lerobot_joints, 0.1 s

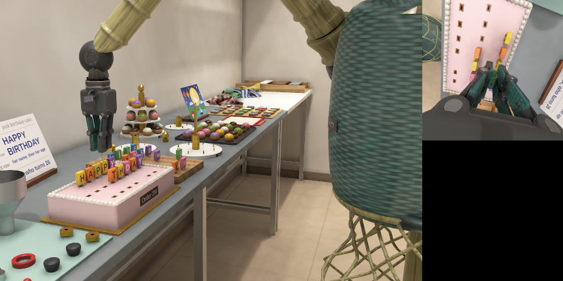R joints 140 -9 -3 99 13 -41 108, 778 -173 165, 1 0 -100, 91 -41 1, 11. Torso joints 654. Base. Camera 542 973 447, -5 -97 -23, -100 6 0
{"j1.pos": 139.8, "j2.pos": -9.0, "j3.pos": -3.0, "j4.pos": 98.7, "j5.pos": 13.0, "j6.pos": -41.3, "j7.pos": 108.1, "grip.pos": 10, "t1.pos": 654.4, "forward.pos": 0.0, "left.pos": 0.0, "turn_left.pos": 0.0}

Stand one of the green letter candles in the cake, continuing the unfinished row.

{"j1.pos": 140.5, "j2.pos": -11.7, "j3.pos": -0.6, "j4.pos": 99.2, "j5.pos": 14.0, "j6.pos": -41.1, "j7.pos": 110.3, "grip.pos": 0, "t1.pos": 654.5, "forward.pos": 0.2, "left.pos": 0.0, "turn_left.pos": 0.0}
